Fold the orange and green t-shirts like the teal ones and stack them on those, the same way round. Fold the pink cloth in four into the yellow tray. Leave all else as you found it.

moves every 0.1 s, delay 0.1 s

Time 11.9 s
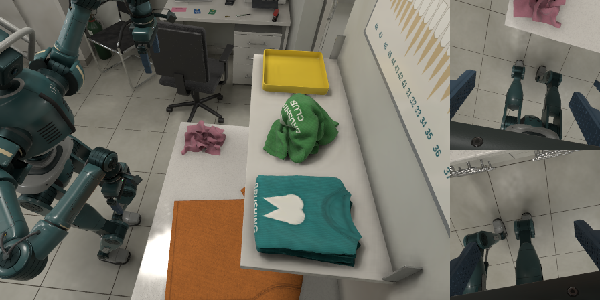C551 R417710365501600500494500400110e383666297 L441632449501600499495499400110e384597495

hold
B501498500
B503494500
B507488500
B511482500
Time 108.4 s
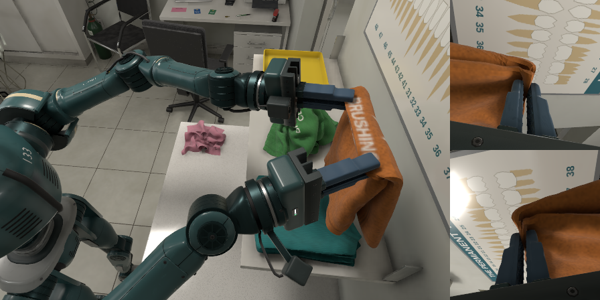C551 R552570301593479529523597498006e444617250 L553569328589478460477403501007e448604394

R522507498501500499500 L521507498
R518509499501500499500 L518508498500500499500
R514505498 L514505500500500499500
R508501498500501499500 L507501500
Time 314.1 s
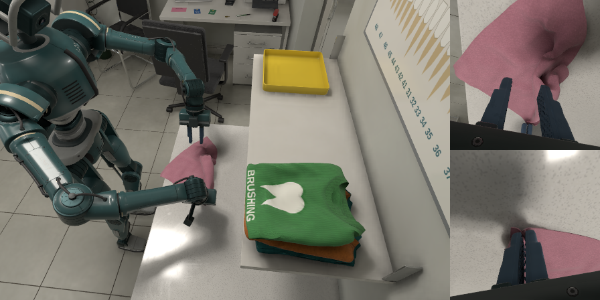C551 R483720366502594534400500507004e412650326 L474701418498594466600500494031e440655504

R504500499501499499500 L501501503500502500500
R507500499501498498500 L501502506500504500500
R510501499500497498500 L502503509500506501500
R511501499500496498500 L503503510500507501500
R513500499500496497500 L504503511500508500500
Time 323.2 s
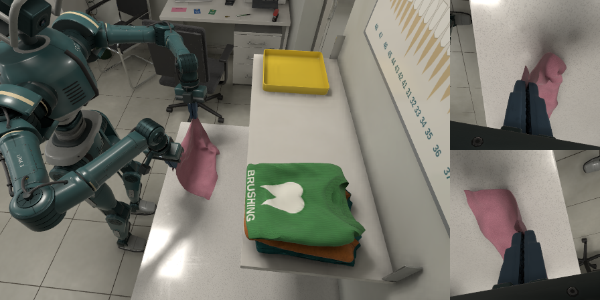C551 R460687384514597519403509522002e403634316 L471686439505597478597490478002e439646519

R500460508499496496500 L492460510500496497500
R500462508499497496500 L492461509500496497500
R499463508499497497500 L491463509500497497500
R498465508499497497500 L491465509499497497500
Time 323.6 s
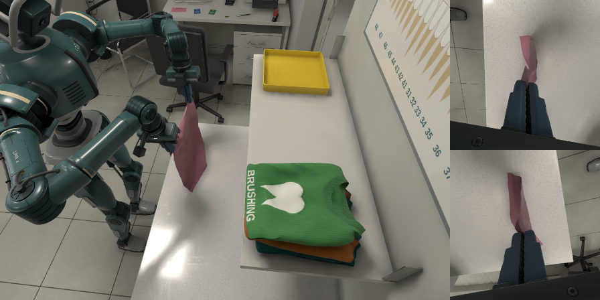C551 R460670387518597518402515517002e404628317 L468669443511597477598485484002e438638523

R497466507500497497500 L491466508499497497500
R496469507500497497500 L492469507500497497500
R496472506500497498500 L492472507500497498500
R497475506499497498500 L493476506500498498500
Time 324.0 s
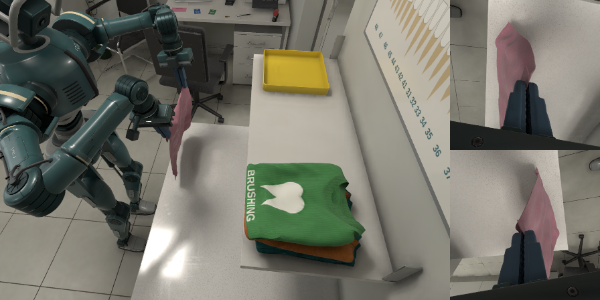C551 R458656390521596519403519512002e405623319 L464655446516596477597481488002e437631526

R497480505499498498500e501487503 L495480505500498498500
R498488503 L497488503
hold
L500500500
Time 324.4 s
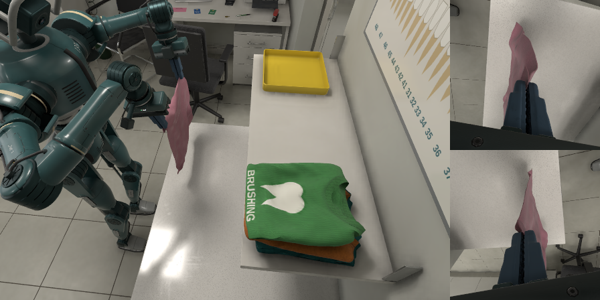C551 R457649392522596518403521510002e406618320 L462648448518596478597479490002e436627528

hold
hold
hold
hold
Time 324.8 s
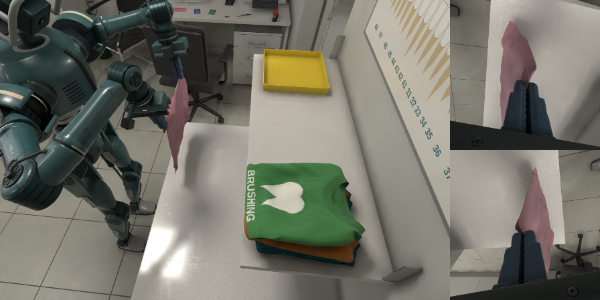C551 R457649392522596518403521510002e406618320 L462648448518596478597479490002e436627528

hold
hold
hold
hold
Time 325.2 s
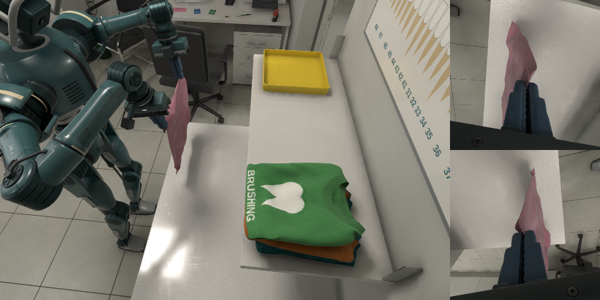C551 R457649392522596518403521510002e406618320 L462648448518596478597479490002e436627528

hold
hold
hold
hold
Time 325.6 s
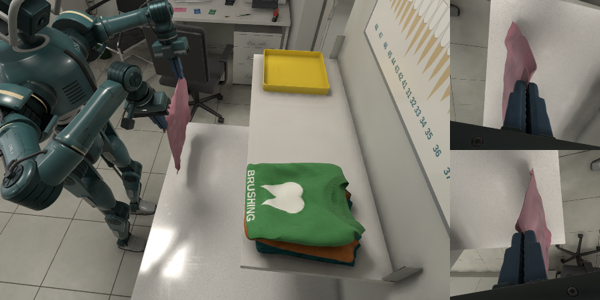C551 R457649392522596518403521510002e406618320 L462648448518596478597479490002e436627528

hold
hold
hold
hold
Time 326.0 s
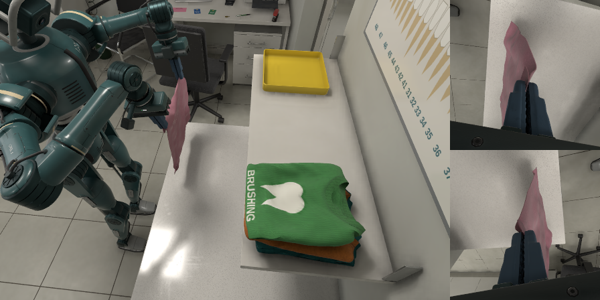C551 R457649392522596518403521510002e406618320 L462648448518596478597479490002e436627528

hold
hold
hold
hold
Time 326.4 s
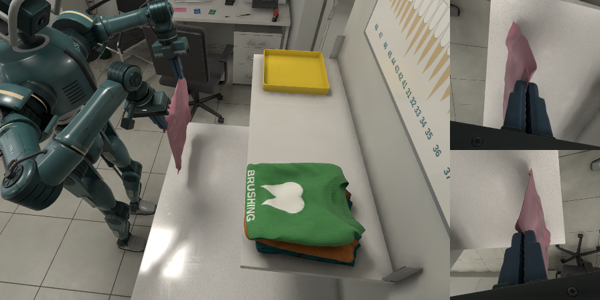C551 R457649392522596518403521510002e406618320 L462648448518596478597479490002e436627528

hold
hold
hold
hold
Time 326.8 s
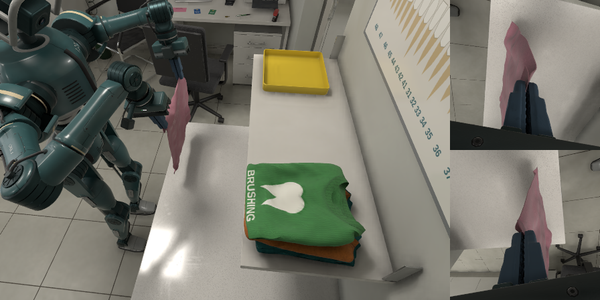C551 R457649392522596518403521510002e406618320 L462648448518596478597479490002e436627528

hold
hold
hold
hold
